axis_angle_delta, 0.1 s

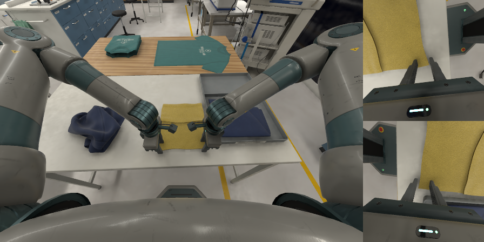R 372 -108 838, 4 5 -100, 100 1 4, 41. L 364 101 838, 4 -5 -100, -100 1 -4, 41. Base. Head 0 54. Camera 128 0 1384, 58 0 -82, 0 -100 0

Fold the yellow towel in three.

right position: 0.0 0.0 -0.3
left position: 0.0 0.0 -0.2; gripper: 3.8
base: 0.0 0.0 0.0
